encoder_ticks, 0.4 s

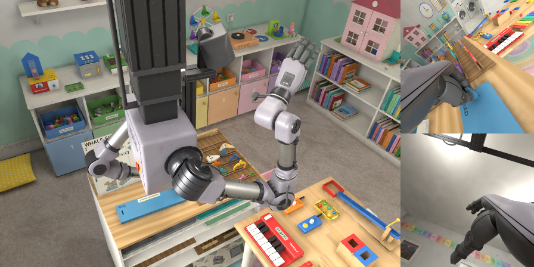R joints 57 6 132 -152 57 -170, 461 -76 909, 87 49 4, -3 -3 100, 96, tips 15 -12 123, 26 105 124, 5 106 125, -16 106 122, -40 102 103. L joints -54 -5 115 -4 -24 3, 141 255 59, 0 -2 -100, -100 -7 0, 1, tips 15 -39 125, 21 -54 126, 5 -55 126, -12 -43 55, -28 -41 50. Torso joints 633. Base. Camera -198 -848 1388, 29 71 -64, 93 -37 2
2701,2114,3548,321,2700,115,96,15,-12,123,26,105,124,5,106,125,-16,106,122,-40,102,103,1436,1997,3355,2008,1776,2081,1,15,-39,125,21,-54,126,5,-55,126,-12,-43,55,-28,-41,50,633,0,0,2048

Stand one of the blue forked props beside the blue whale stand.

2701,2114,3548,321,2700,116,96,15,-12,123,26,105,124,5,106,125,-16,106,122,-40,102,103,1436,1996,3355,2008,1776,2081,3,15,-38,125,21,-56,127,5,-56,126,-12,-43,55,-28,-41,50,633,0,0,2048
